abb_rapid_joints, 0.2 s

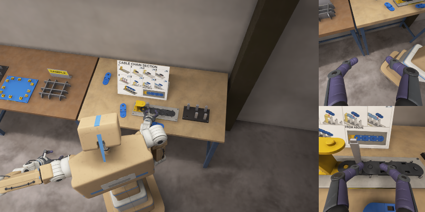R joints -10 -2 -10 93 41 -21 92, 423 -378 67, 74 -47 -47, -53 -85 1, 38, tips 0 -27 146, 0 27 146. L joints 4 104 -60 128 4 4 149, 279 363 190, 48 -50 -72, -72 -70 0, 68, tips 0 43 146, 0 -42 147. Torso joints 667. Base. Camera -540 -95 1895, 47 -17 -87, -36 -93 -1
T_ROB_R: MoveAbsJ [-10.0,-1.8,-9.8,92.9,41.2,-21.0,91.7], vmax, fine, tool0;
T_ROB_R: g_MoveTo 37.8;
T_ROB_R: Set_thumb [0.0,-27.4,146.0];
T_ROB_R: Set_index [0.0,27.0,146.4];
T_ROB_L: MoveAbsJ [3.6,104.2,-60.0,128.1,4.3,3.6,149.4], vmax, fine, tool0;
T_ROB_L: g_MoveTo 68.4;
T_ROB_L: Set_thumb [0.0,42.6,146.3];
T_ROB_L: Set_index [0.0,-42.5,146.5];
Set_torso [666.5];
Set_base [0.0,0.0,0.0];

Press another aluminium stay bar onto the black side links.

T_ROB_R: MoveAbsJ [-16.2,3.7,-5.5,101.9,36.1,-28.3,94.7], vmax, fine, tool0;
T_ROB_R: g_MoveTo 37.6;
T_ROB_R: Set_thumb [0.0,-27.5,146.1];
T_ROB_R: Set_index [0.0,27.4,146.5];
T_ROB_L: MoveAbsJ [3.6,104.1,-60.0,128.1,4.2,3.6,149.5], vmax, fine, tool0;
T_ROB_L: g_MoveTo 68.9;
T_ROB_L: Set_thumb [0.0,43.2,146.0];
T_ROB_L: Set_index [0.0,-42.8,146.5];
Set_base [-0.1,0.1,0.0];
